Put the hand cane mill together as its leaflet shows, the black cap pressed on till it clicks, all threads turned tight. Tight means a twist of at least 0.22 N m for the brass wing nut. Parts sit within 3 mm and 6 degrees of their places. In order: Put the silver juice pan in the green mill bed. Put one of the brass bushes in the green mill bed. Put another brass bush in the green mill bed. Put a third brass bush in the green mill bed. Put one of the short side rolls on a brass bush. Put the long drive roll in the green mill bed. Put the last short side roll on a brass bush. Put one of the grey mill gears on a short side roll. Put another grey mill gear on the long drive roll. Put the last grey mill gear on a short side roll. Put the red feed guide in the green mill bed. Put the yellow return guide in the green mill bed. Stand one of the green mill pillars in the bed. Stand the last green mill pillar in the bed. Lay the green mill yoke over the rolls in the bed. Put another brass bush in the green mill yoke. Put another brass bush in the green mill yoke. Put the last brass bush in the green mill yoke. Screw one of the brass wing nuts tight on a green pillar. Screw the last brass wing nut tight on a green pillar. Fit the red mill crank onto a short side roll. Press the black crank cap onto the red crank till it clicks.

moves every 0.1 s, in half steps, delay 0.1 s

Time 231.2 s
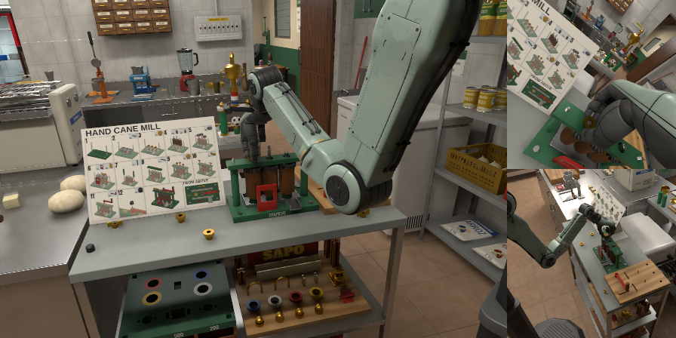C523 R496588490500600501479499598024t519533649i531576650m508576650r487552567e546570395

Ri500510499m500510499r500499506
Rt501498500i500508499m500506499r500499506
Rt501501500i500501500m500501500r500499507
Ri500498500
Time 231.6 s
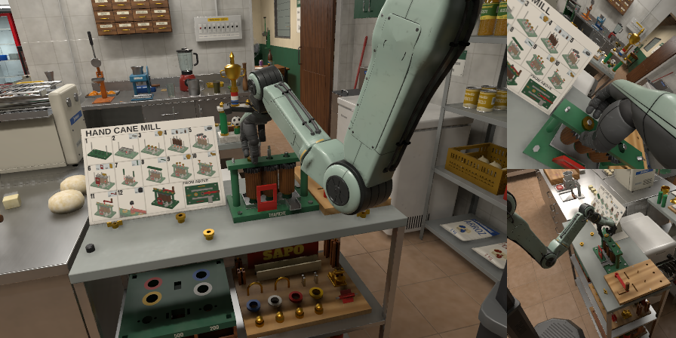C523 R496588490500600501479499598040t519527648i531586649m508586649r487550573e546570395

Rr500499505
Ri500498500m500499500
R500494500
R500482500
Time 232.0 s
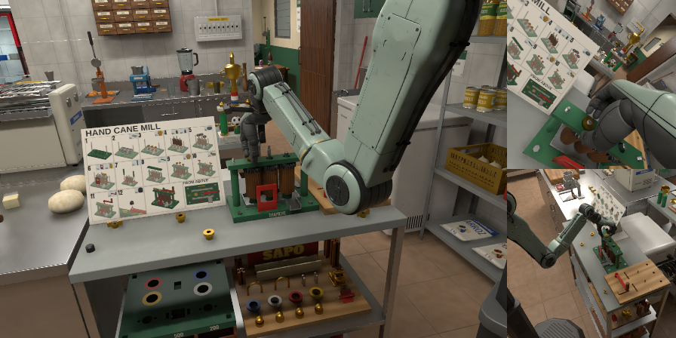C523 R496588490500600501479499598037t519528648i531584649m508585650r487549579e546570395

R495468497500498500500
R481452493498492499500
R462454490498484499500
R438482483500476500500
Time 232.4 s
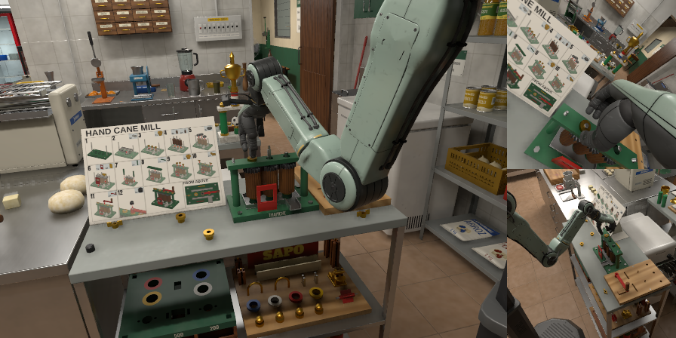C523 R494581490500600501477499597037t519528648i531584650m508584650r487549580e544569398

R422514478500470500500
R419536476498466499500
R420548475500466500500
R419556476500466500500
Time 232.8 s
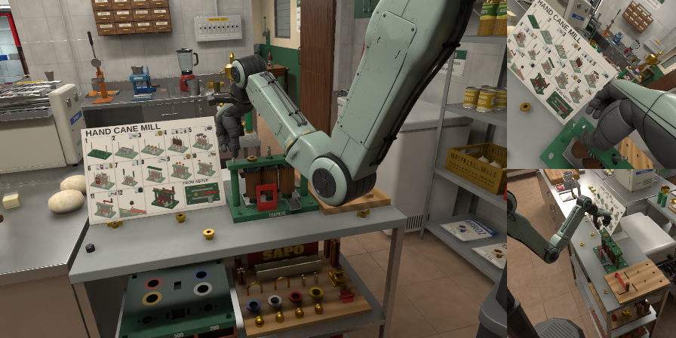C523 R479583485501600500456500590037t519528648i531584650m508584650r487549580e540567399

R421560477499466502500
R421560477501468503500
R423560477501468503500
R425562478499468502500
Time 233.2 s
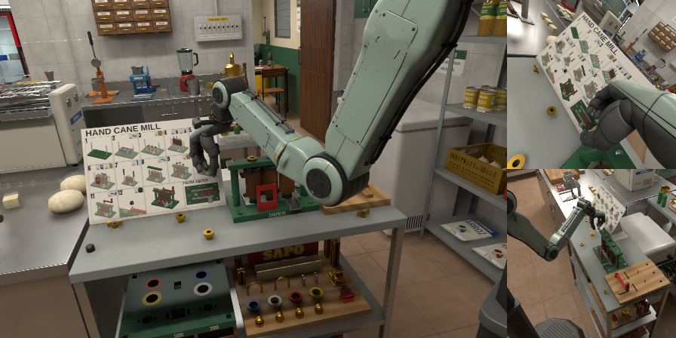C523 R461595480501600500435500576037t520528648i531584650m508584650r487549580e536567399

R430562481499470502500
R435562481501474503500
R447560483501478503500
R467554490501486503500
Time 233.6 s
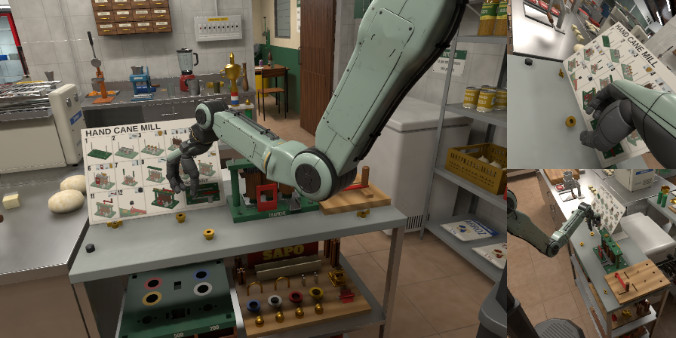C523 R445609476501600500419501559037t520528648i531584650m508584650r487549580e531564401

R484546495501494503500
R494530499
R500516500
R502508501500500500500
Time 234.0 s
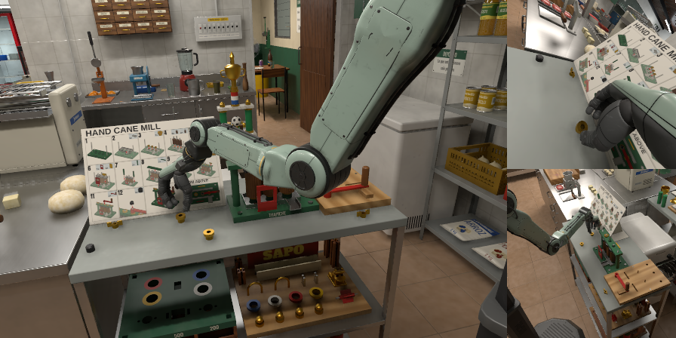C523 R440619474500600500415500553037t520528648i531584650m508584650r487549580e529563402

hold
hold
hold
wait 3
R500508500
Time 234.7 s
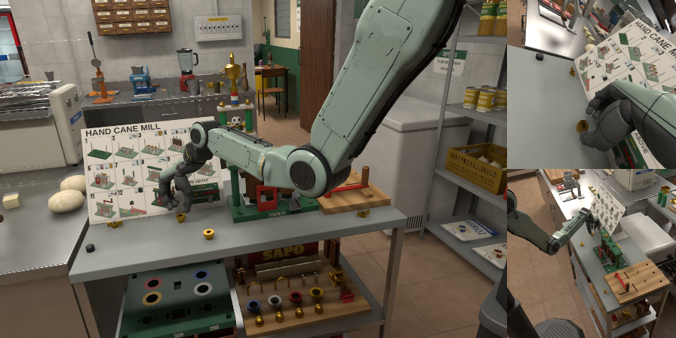C523 R440620474500600500415500553037t520528648i531584650m508584650r487549580e529563402

R500518500
R500524500500498500500
R500526500
R500524500
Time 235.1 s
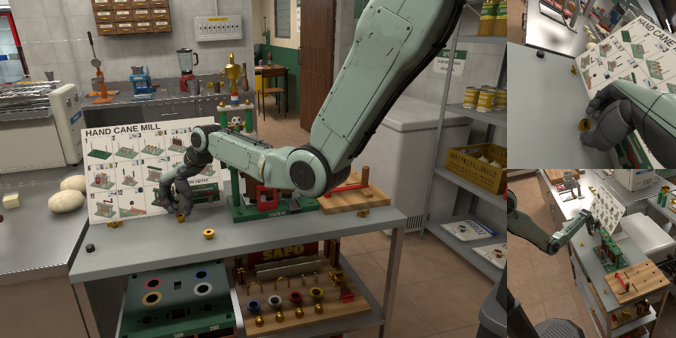C523 R440623474501600500415500552037t520528648i531584650m508584650r487549580e529563402

R500518500
R500508500
hold
hold
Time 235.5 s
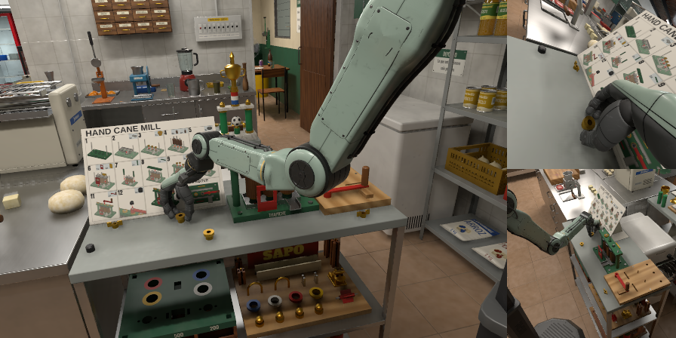C523 R440627474501600500415500552037t520528648i531584650m508584650r487549580e529563402

Rt500503500i500498500m500497500
Rt500504500i500496500m500495500
Rt500504500
Rt500504500i500496500m500495500
Rt500504500i500496500m500495500
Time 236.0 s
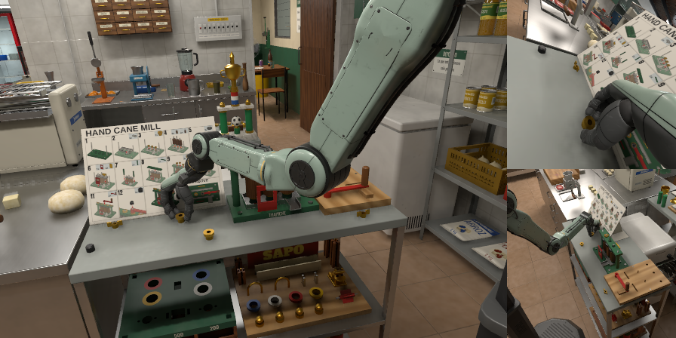C523 R440627474500600500415500552030t520531648i531581650m508580650r487549580e529563402

Ri500496500m500495500
Rt500504500i500496500m500495500
Rt500499500i500496500m500501500
Ri500499500
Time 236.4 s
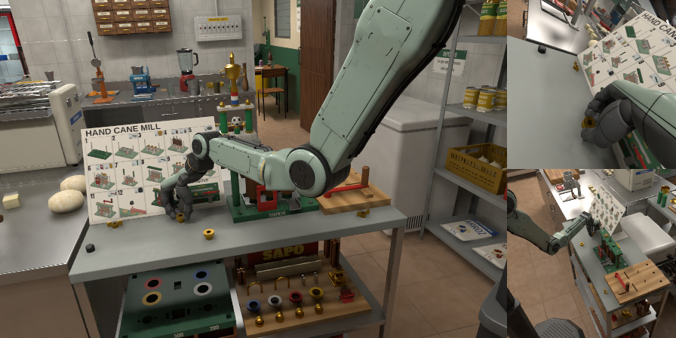C523 R440627474500600500415500552023t520534649i531576650m508576650r487549580e529563402

Rt500507498i500498499m500496498r500500499
Rt501514497i499497499m500493498r500500496
Rt501510498i499498499m500495498
Rt501510498i499497499m500495498r500500496
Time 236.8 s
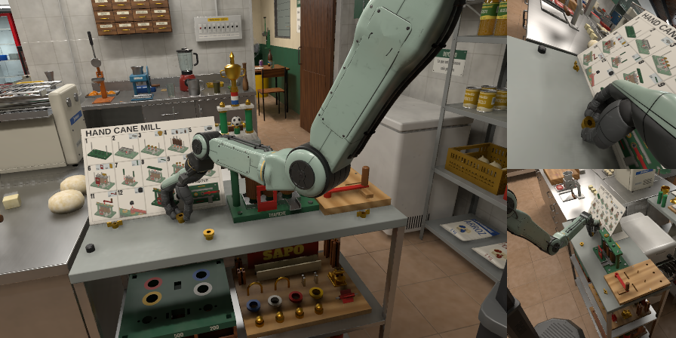C523 R440627474500600500415500552021t520535648i531575650m508575650r487549578e529563402

Rt501510498i499495499m500494498r500500497
R500492500t501512497m500493498r500500497
R500478500r500500497
R503456499r500501497
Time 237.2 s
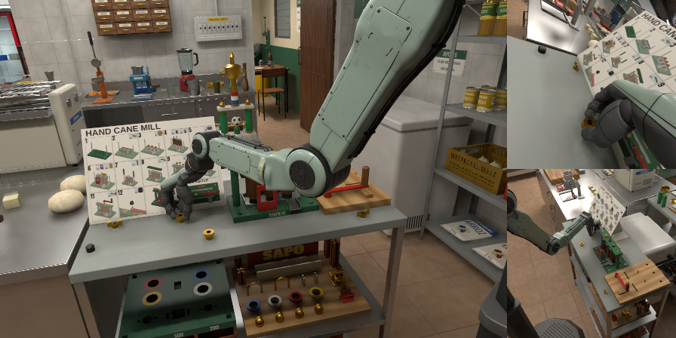C523 R440627474500600500415500552021t520536649i530576650m508575650r487549574e529563402

R504434500499502502500r500501497
R510418503499504502500t501513496i499493498m500492497r500501497
R518406506500506500500t501515496r500501497
R527402509501510498500t501516495i499492497m499491496
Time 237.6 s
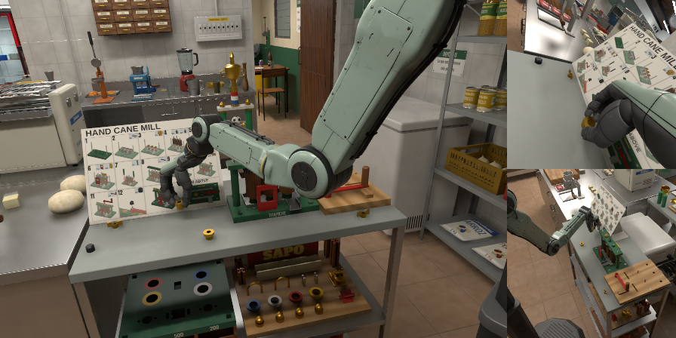C523 R441613475499600500416499554020t520536648i530576650m508575650r487550570e530564402

R538406510498514499500r500501498
R552414514498516499500r500501499
R568424518498522499500
R579438523498526499500
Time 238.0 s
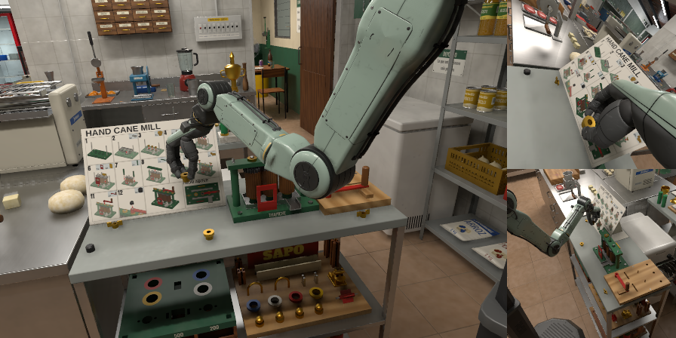C523 R450592477499600501421499562019t520536648i531575649m507575650r487551567e532564402

R587450525499530497500
R592462525499532497500
R595472527499532497500
R599476529499532497500
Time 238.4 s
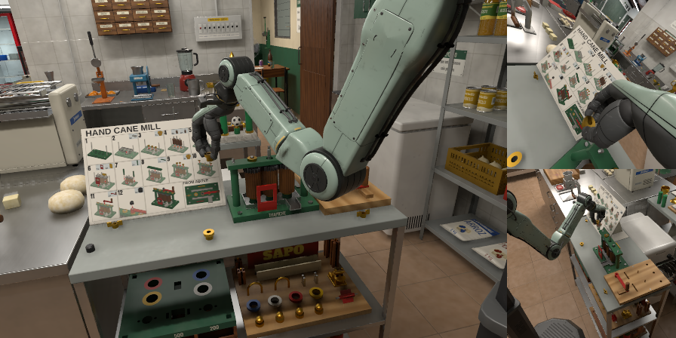C523 R468581482499600500437499578019t520536648i531575649m507575649r487551567e537566402

R599476529498534499500
R597478528498534499500
R595478527501532498500
R589480526501530498500
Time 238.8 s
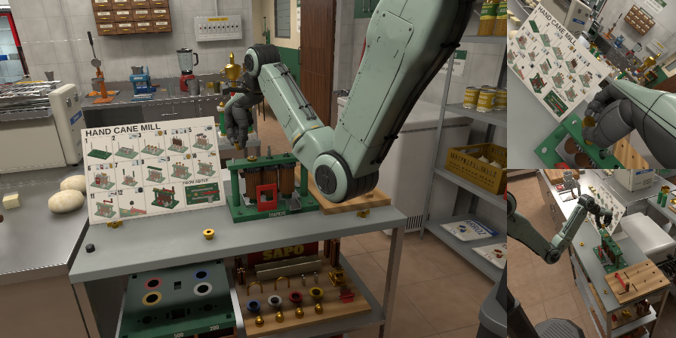C523 R490575488499600500458500591019t520536648i531575649m507575649r487551567e543567402

R579484523499528497500
R562492517499522497500
R535504511501512498500
R516512505
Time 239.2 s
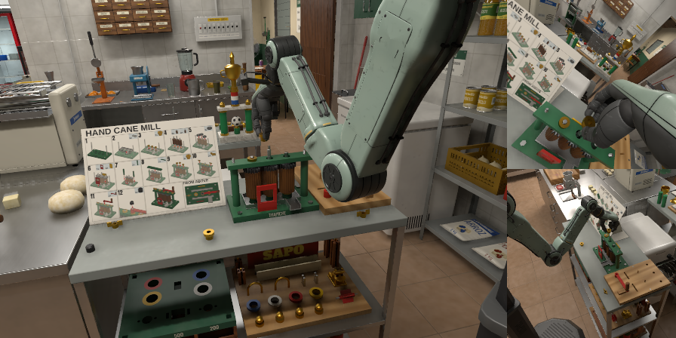C523 R507572493499600500477500597019t520536648i531575649m507575649r487551567e547567403

R504512500499502497500
R500510500
hold
hold
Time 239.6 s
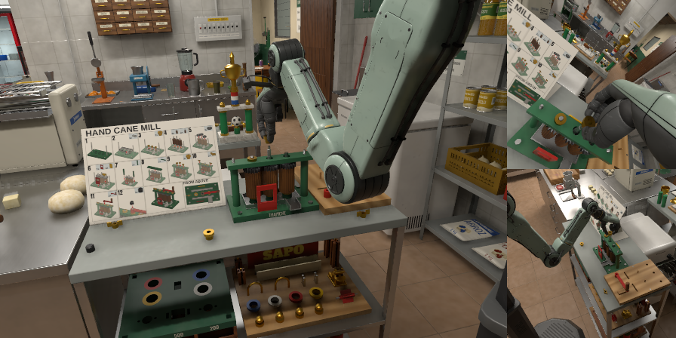C523 R509574494500600500479500598019t520536648i531575649m507575649r487551567e547568402

hold
hold
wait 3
R501500498
R501504498502500501500
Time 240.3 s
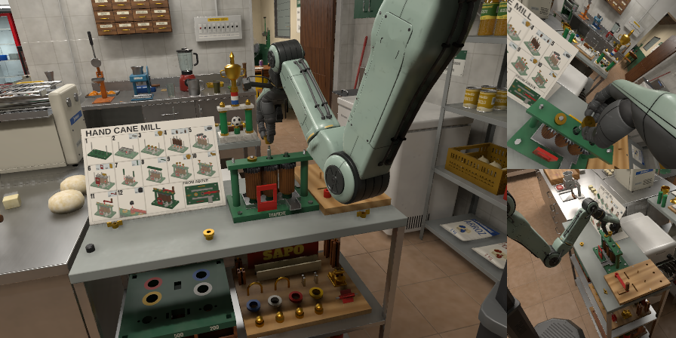C523 R509575494500600500479500598019t520536648i531575649m507575649r487551567e547568401

R499506497
R499508497
R500510500
R500512500
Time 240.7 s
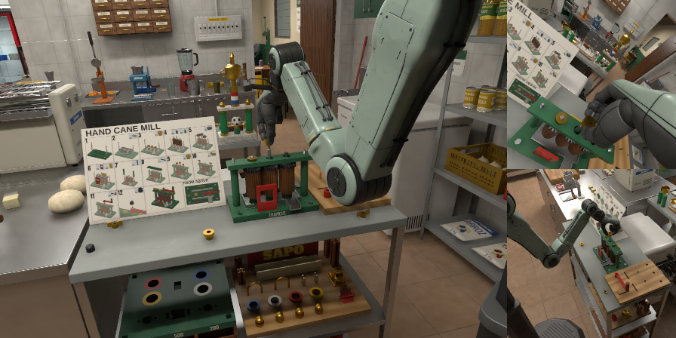C523 R509576493500600501479499598019t520536648i531575649m507575649r487551567e548569400

R500510500
R500510500
R500510500
R501512498t500515496
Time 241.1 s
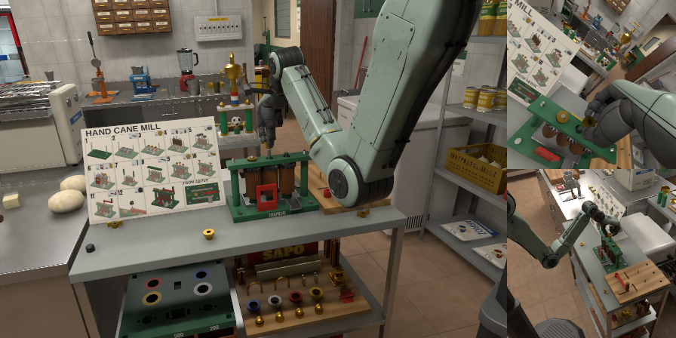C523 R509578493500600501479499598019t520536648i531575649m507575649r487551567e549569399

R501510498
R500510500
R500510500
R500510500
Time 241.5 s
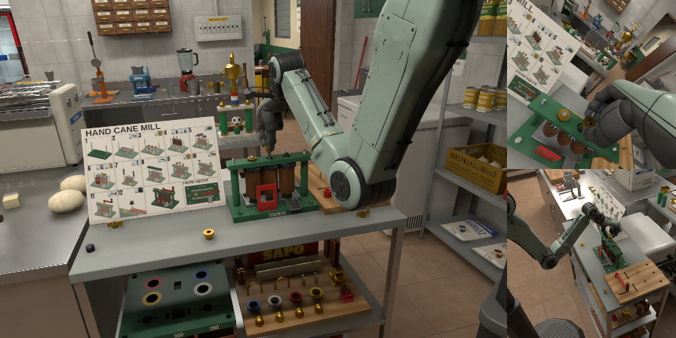C523 R509581493500600501479499598019t519536648i531575649m507575649r487551567e549569397

R500510500
R500510500
R500510500
R500510500
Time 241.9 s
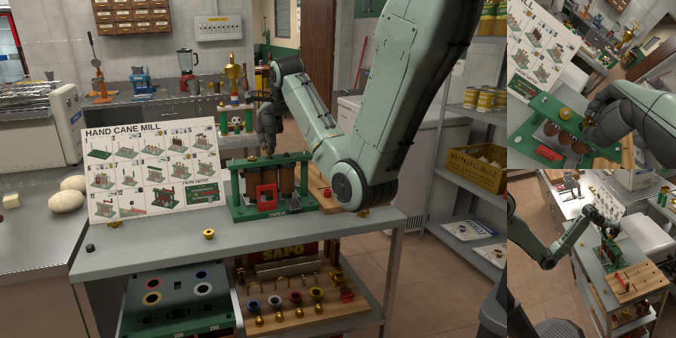C523 R509583493500600501479499598019t519536648i531575649m507575649r487551567e550570396

R501510498
R501510498
R500510500
R500510500
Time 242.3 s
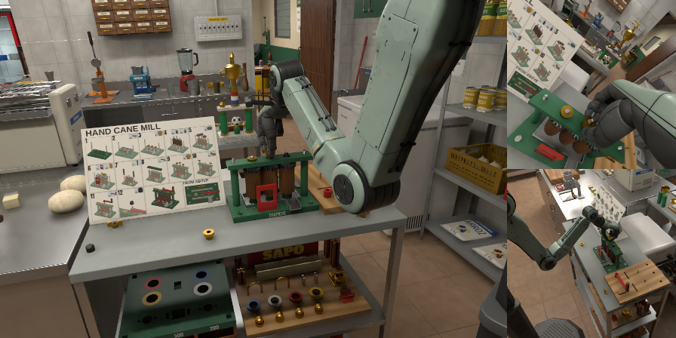C523 R509586493500600501479499598019t519536648i531575649m507575649r487551567e550570395

R500510500
R500510500
R500508500
hold
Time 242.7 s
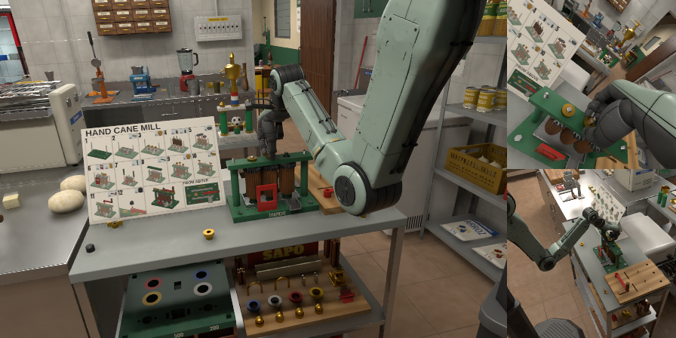C523 R509588493500600501479499598019t519536648i531575649m507575649r487551567e551570394

hold
Rt502512497i499494499m500494498
Rt501504499i500498499m500498499
Rt500499500i500501500m500501500
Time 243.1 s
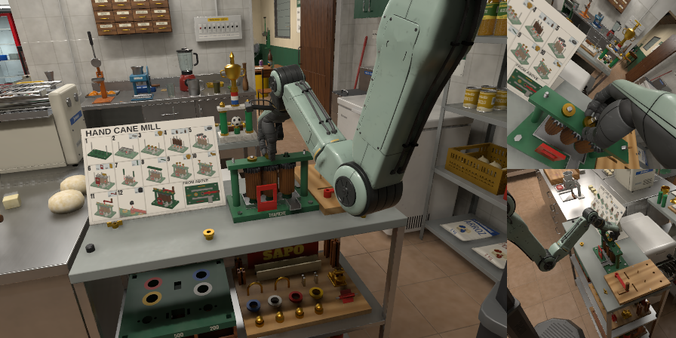C523 R509588493500600501479499598020t519536648i531575649m507575650r487551567e551570394

hold
Ri500501500m500501500
Rt500499500i500501500m500501500
Rt500497500i500504500m500503500
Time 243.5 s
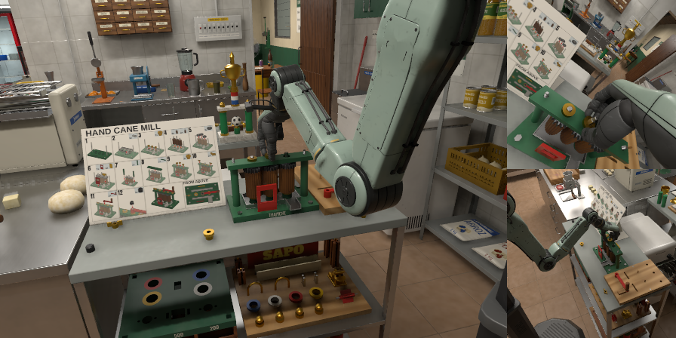C523 R509589493500600501479499598023t519534648i531576649m507576649r487551567e551570394

Rt500494500i500508500m500508500r500499504
Ri500509501m501510500r500499506
Ri500509501m501507500r500499506
R500498500i500503500r500499507
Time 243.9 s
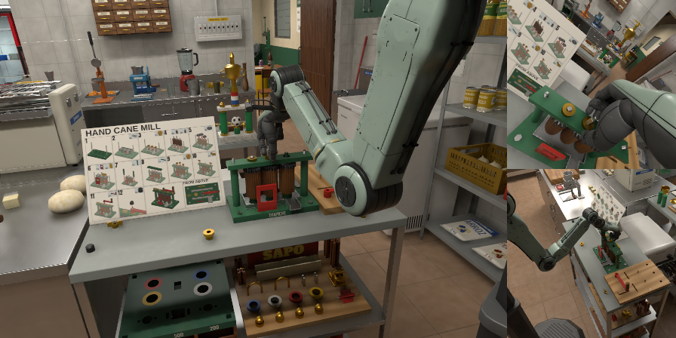C523 R509589493500600501479499598036t519529648i531585650m508584649r487550572e551570394

R500484500i500499500m500499500r500499506
R500466500i500497500r500498505
R500444500r500499503
R495428497500498500500
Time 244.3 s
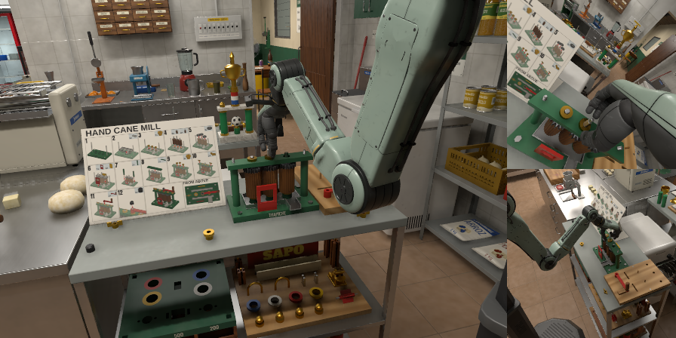C523 R509583493500600501479499598037t519528648i531585650m508585649r487549579e550570395

R473446475498490499500
R449478452498480499500
R436512438500474500500
R432536433500472500500
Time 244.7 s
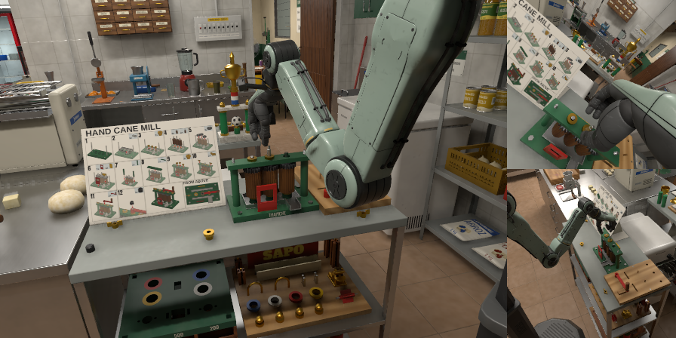C523 R502574486500600501469499595037t519528648i531584650m508584649r487548580e547569398

R430546432498470499500
R430550432497470501500
R431550435499472502500
R431548435499472502500
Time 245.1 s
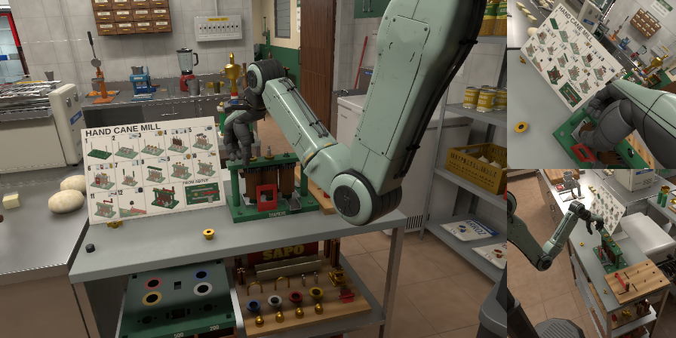C523 R486585471501600500449500586037t519528648i531584650m508584649r487548580e548571389

R430548432499470502500
R432550433499470502500
R436554438499474502500
R443560447499478502500
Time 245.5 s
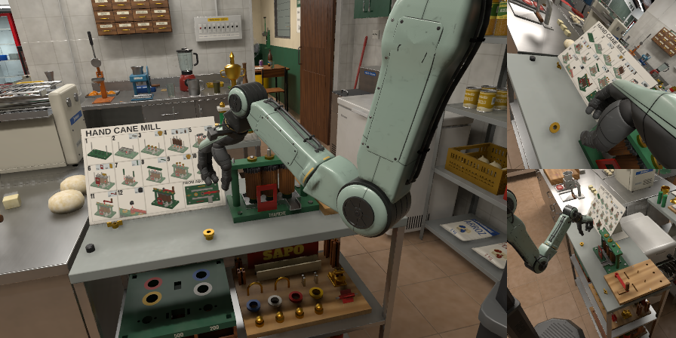C523 R471596456501600500431500572037t519528648i531584650m508584649r487548580e550572382

R463572467499484502500
R485582487
R496576495
R501562498
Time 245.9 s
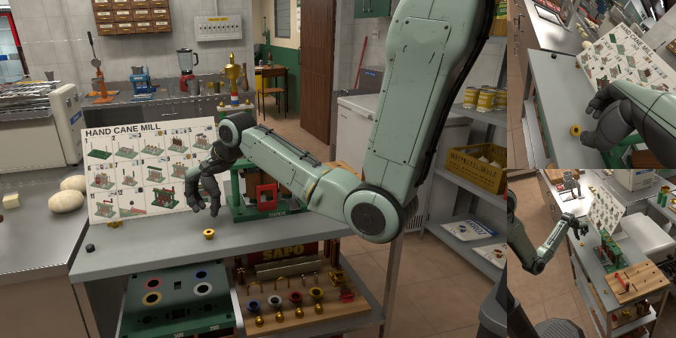C523 R464612450501600500424501566037t519528648i531584650m508584649r487548580e552573378

R502540501
R500524500
R500510500
hold
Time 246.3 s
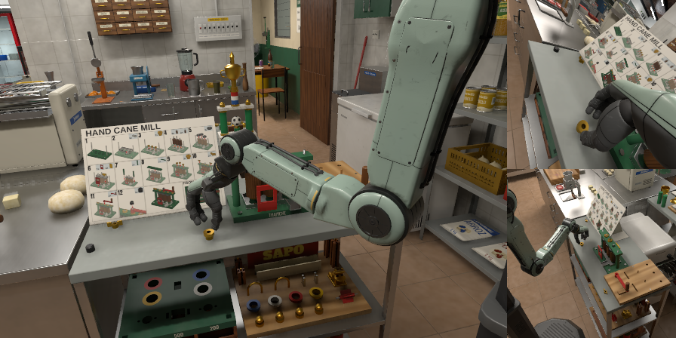C523 R464620450500600500425500566037t519528648i531584650m508584649r487548580e554573377

hold
hold
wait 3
R500508500
R500518500500498500500
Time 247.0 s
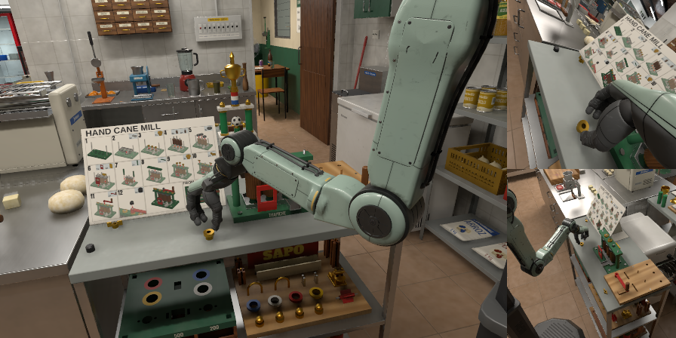C523 R464620450500600500425500566037t519528648i531584650m508584649r487548580e554573377

R499526502
R499528502
R500524500
R503516499
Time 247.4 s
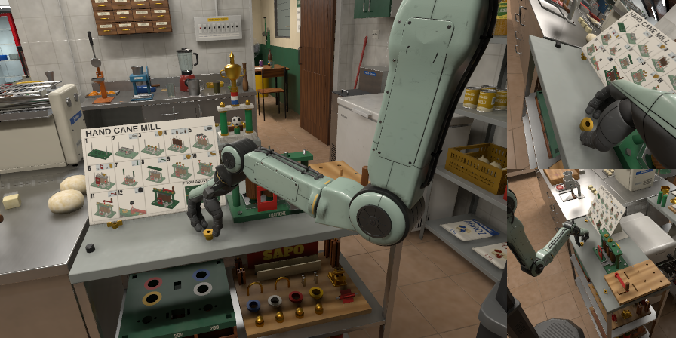C523 R464626450500600500424500565037t519528648i531584650m508584649r487548580e554573377

R500508500
R500502500
R500500500
hold
Rt501501500i500498500m500499500
Rt501504500i500495500m500496500
hold
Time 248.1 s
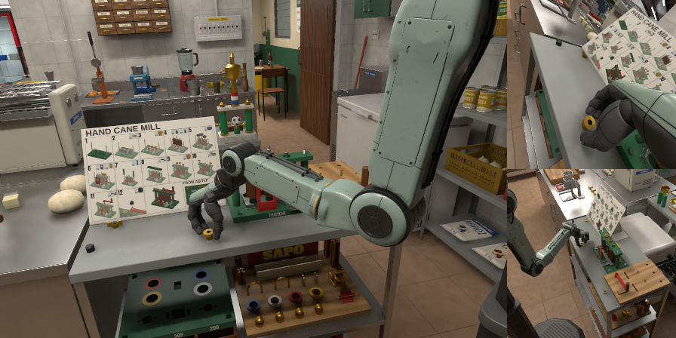C523 R464627450500600500424500565036t519528648i531583650m508584649r487548580e554573377

Rt500504500i500495500m500496500
Rt500503500i500495500m500496500
Rt500503500i500495500m500496500
Rt500503500i500495500m500496500
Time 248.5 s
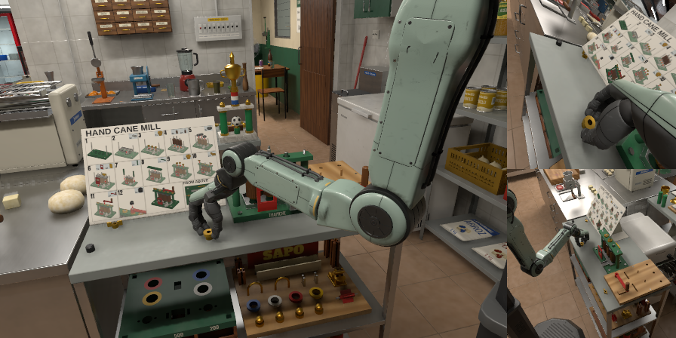C523 R464627450500600500424500565026t520533648i531577650m508579649r487548580e554573377

Rt500499500i499500500m500496500
Ri500501500m500496501
Rt500501500i500498500m500501501
Rt500509498i500494499m500499499r500500499
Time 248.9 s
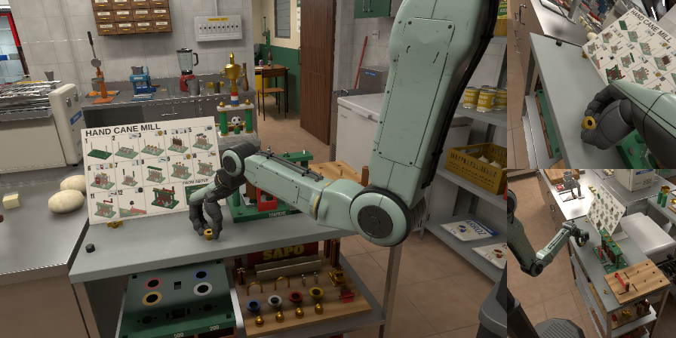C523 R464627450500600500424500565024t520532649i531576650m508575650r487548580e554573377

Rt501515497i499492498m500497498r500500496
Rt501509498i499495498m500497498
Rt502509498i499495498m500496498r500500496
R502498501t502511497i499494498m500495498r500500497
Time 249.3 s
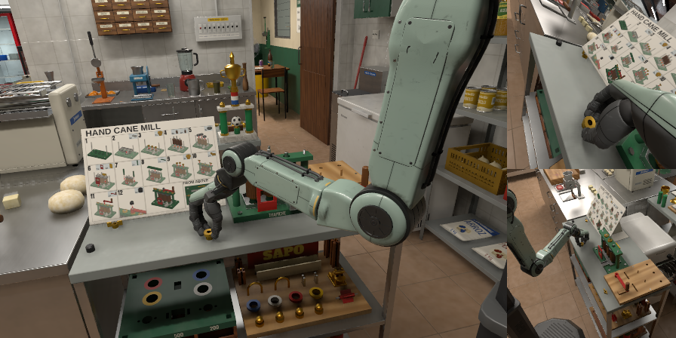C523 R464627450500600500424500565021t519534648i531575650m508576650r487548576e554573377

R508488502500502500500t501512497i499493498r500500497
R518474506500506500500r500500497
R539464513500514500500r500501497
R560456520500522500500t502512497r500501497
